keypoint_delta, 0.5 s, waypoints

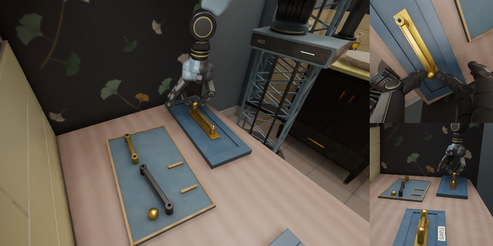R 60 384 633, 0 100 0, -100 0 8, 19, tips 0 -23 175, 30 95 176, 0 19 177, -30 106 172. Base. Camera 461, 3 61 79, 100 -5 0

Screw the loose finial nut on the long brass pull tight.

R501500501471500482527500519t500511496i500500500m500485494r500502499 B500500500
